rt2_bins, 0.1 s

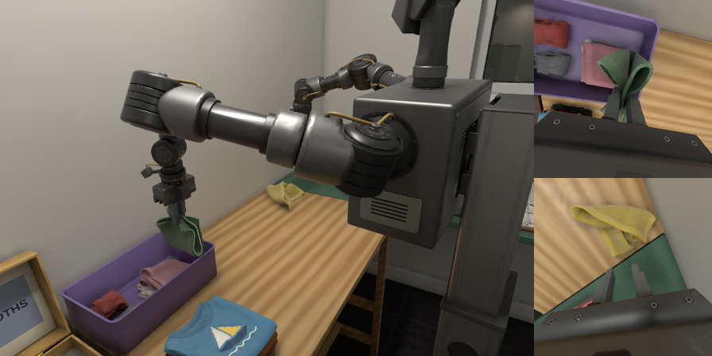R 650 -399 186, 13 -4 -99, 96 -24 14, 31. L 596 272 198, 5 -2 -100, 8 -100 2, 13. Base. Camera -161 784 662, 59 -71 -37, -78 -63 -4

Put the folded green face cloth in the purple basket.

0 128 128 128 128 128 128 184 127 131 120 125 128 128 233 128 128 128
